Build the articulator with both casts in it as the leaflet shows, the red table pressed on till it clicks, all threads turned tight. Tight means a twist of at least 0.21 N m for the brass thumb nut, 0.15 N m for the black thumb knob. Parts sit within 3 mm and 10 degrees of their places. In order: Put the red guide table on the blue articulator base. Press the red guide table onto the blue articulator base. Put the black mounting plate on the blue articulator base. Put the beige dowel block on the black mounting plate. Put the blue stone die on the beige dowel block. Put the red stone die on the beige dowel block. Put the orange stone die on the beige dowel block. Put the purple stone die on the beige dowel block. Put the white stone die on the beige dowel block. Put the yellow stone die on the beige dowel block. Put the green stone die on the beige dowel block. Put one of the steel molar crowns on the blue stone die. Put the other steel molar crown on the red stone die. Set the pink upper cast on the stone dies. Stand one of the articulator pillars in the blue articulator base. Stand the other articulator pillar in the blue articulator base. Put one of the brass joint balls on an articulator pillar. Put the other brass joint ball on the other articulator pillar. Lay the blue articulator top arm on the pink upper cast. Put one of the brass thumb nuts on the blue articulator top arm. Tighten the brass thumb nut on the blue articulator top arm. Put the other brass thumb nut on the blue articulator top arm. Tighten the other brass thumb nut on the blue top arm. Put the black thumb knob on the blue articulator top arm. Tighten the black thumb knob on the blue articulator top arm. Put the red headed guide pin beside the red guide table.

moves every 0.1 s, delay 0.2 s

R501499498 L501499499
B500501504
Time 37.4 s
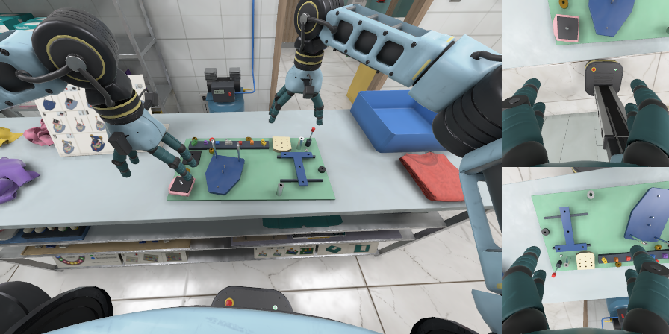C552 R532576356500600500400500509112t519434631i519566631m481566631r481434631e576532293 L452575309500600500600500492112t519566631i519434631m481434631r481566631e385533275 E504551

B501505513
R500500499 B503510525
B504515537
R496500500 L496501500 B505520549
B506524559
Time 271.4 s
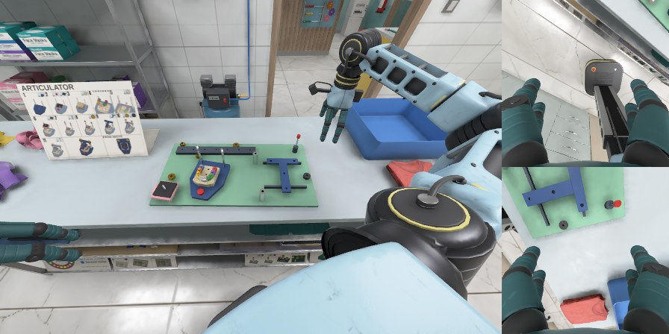C550 R565590370500600500524500597112t519434631i519566631m481566631r481434631e603549305 L414575264500600500584500554112t519566631i519434631m481434631r481566631e381533196 E467550

B462442500
B464444500
B466448500
B468451500
B470455500
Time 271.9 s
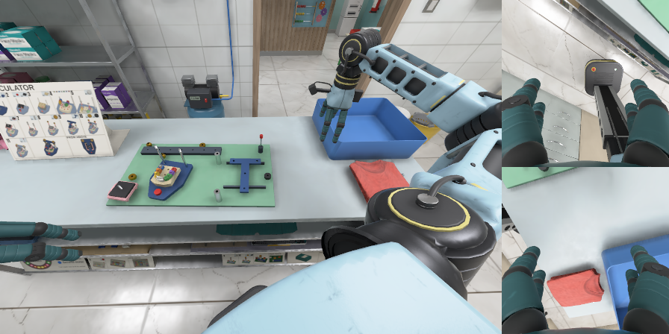C550 R565590370500600500524500597112t519434631i519566631m481566631r481434631e602549305 L413575264500600500584500554112t519566631i519434631m481434631r481566631e380533196 E467550

B473460500
B477466500
B481471500
B485477500
B489483500
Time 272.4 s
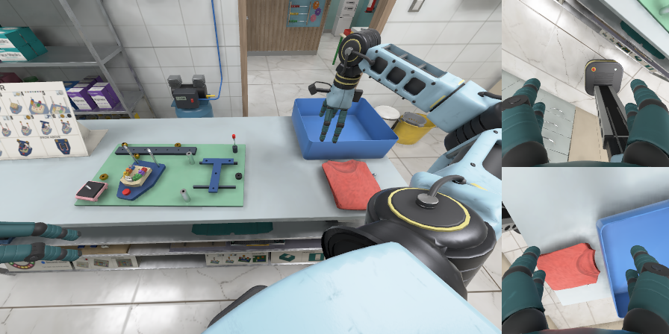C550 R564590370500600500524500597112t519434631i519566631m481566631r481434631e602549305 L413575264500600500584500554112t519566631i519434631m481434631r481566631e380534196 E467550

B494490500
B498496500
hold
hold
hold
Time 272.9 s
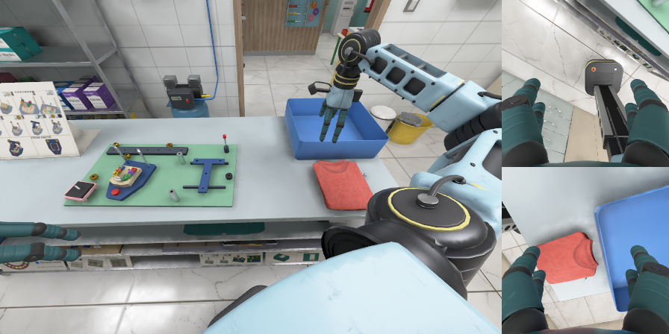C550 R565590370500600500524500597112t519434631i519566631m481566631r481434631e603549305 L413575264500600500584500554112t519566631i519434631m481434631r481566631e381534196 E467550

hold
hold
hold
hold
R499498499t500501500i500498500m500498500r500502500
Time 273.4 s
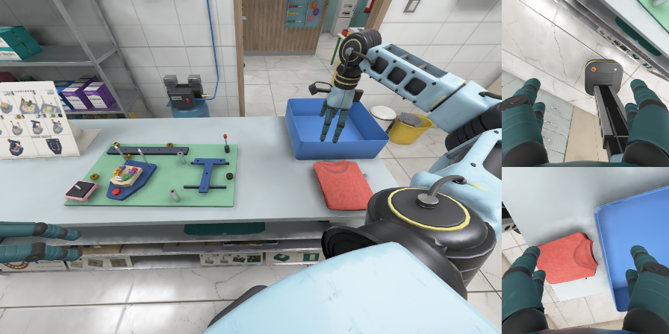C550 R565590370500600500524500597112t519434631i519566631m481566631r481434631e603549305 L414575264500600500584500554112t519566631i519434631m481434631r481566631e381533196 E467550

R501494498500502500500t500512500i500487500m500487500r500513500
R503491498500505500500
R508494499500512501500t500511500i500488500m500488500r500512500
R512500500501521501500t500511500i500489500m500489500r500511500
R518507500501531501500t500511500i500488500m500488500r500512500
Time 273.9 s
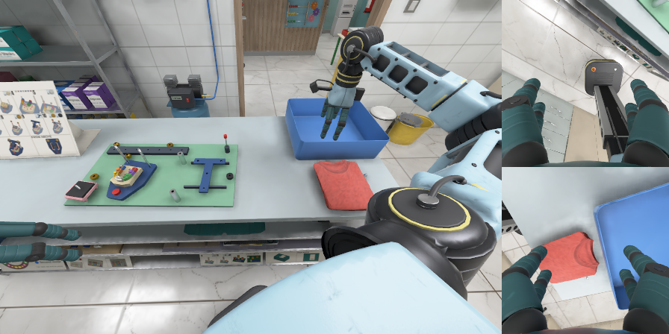C550 R566588370500600500530500595093t519446631i519554631m481554631r481446631e603549304 L414575264500600500584500554112t519566631i519434631m481434631r481566631e381533196 E467550

R522511499501538501500t500511500i500488500m500488500r500512500
R526512498501542501500t500511500i500489500m500489500r500511500
R527513498501543501500t500511500i500488500m500489500r500512500
R528513497501544501500t500511500i500488500m500488500r500512500
R528513497502544501500t500512500i500488500m500488500r500512500
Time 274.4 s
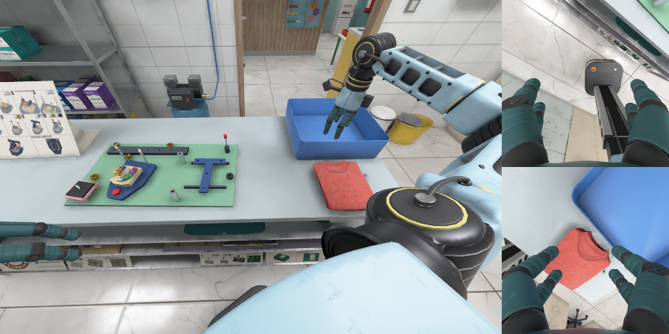C550 R575593370499600501575500566061t519462631i519539631m481539631r481461631e606546299 L414575264500600500584500554112t519566631i519434631m481434631r481566631e381533196 E467550

R529513496502544500500t500512500i500488500m500488500r500512500
R529513495502543500500t500511500i500488500m500488500r500512500e506496487
R529512494502543500500t500504499i500494499m500494499r500506499
R529512493502544500500t500504500i500496500m500495500r500505500
R530513492502544499500t500504499i500496499m500496499r500504499
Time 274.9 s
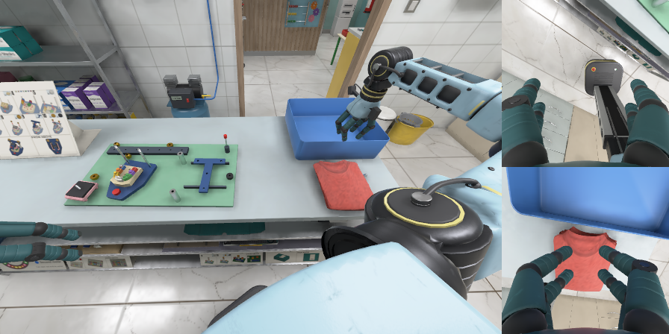C550 R588599369500600504600500506029t519478631i519523631m481523631r481477631e609544292 L414575264500600500584500554112t519566631i519434631m481434631r481566631e381534196 E467550

R529513491501544499500t500507499i500491498m500491498r500509498
R529513490501544499500t500502499i500497499m500497499r500503499
R528513490501544499500t500499500i500501500m500501500r500499500
R527513489502543499500t500497501i500503501m500503501
R527513489502543499500r500497501e502497492
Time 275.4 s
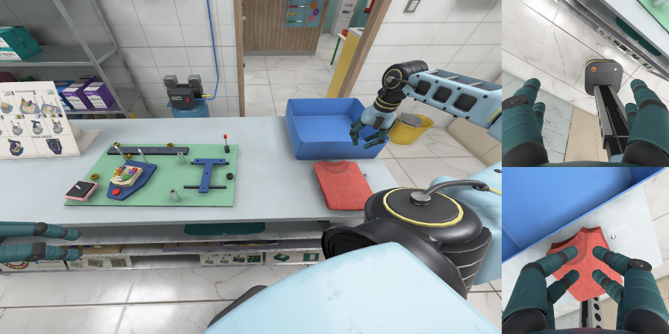C550 R601605365504600505582500443020t519482630i519518630m481517630r481483630e611541287 L414575264500600500584500554112t519566631i519434631m481434631r481566631e381534196 E467550

R526513488501544498500e502499493
R526513487501544498500
R524513487501544498500
R523514487501543498500
R521521488500541498500
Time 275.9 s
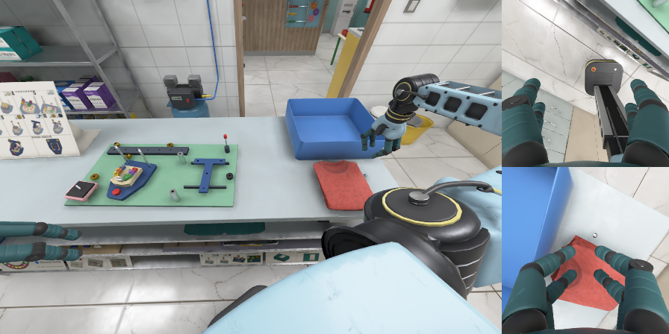C550 R612611360508600503530500405024t519480631i519520631m481520631r481480631e611539284 L414576264500600500584500554112t519566631i519434631m481434631r481566631e381534196 E467550

R519529489500536499500
R513535492500526499500
R508535494500515499500
R503529496500507499500
R501521497
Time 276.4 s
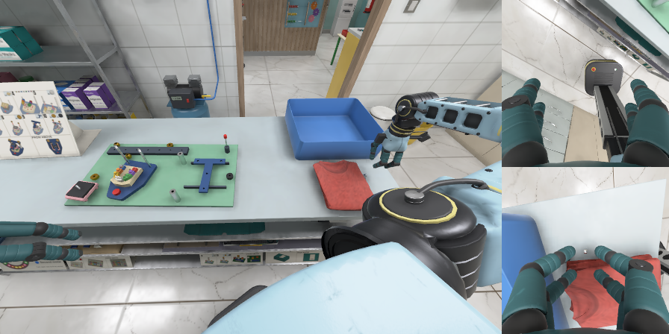C550 R619624357510599498483500402024t519480631i519520631m481520631r481480631e611540287 L414576264500600500584500554112t519566631i519434631m481434631r481566631e381534196 E467550

hold
hold
R500500499
hold
hold
hold
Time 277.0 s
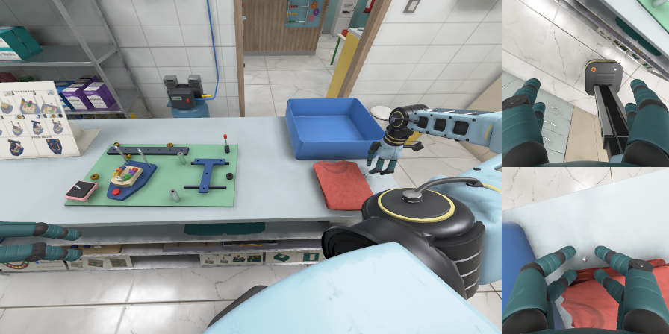C550 R620630356511599498480500402024t519480631i519520631m481520631r481480631e610541289 L414576264500600500584500554112t519566631i519434631m481434631r481566631e381534196 E467550

R500507499
R502515499
R503520499e499510506
R503520498
R502514498
R501507498
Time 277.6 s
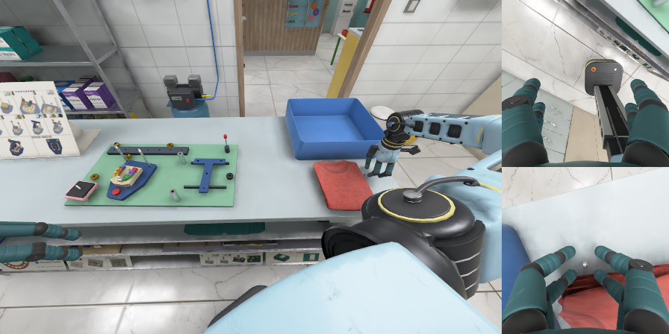C550 R620635356510599498480500402024t519480631i519520631m481520631r481480631e610544290 L414575264500600500584500554112t519566631i519434631m481434631r481566631e381533196 E467550

hold
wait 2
R500501499
R500503499
R500505499
R499505499
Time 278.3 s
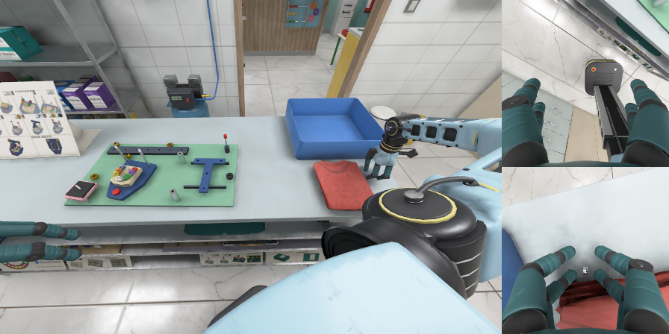C550 R621638356511599498481500402024t519480631i519520631m481520631r481480631e610544291 L414575264500600500584500554112t519566631i519434631m481434631r481566631e381533196 E467550

hold
R499501498
R500500498
hold
hold
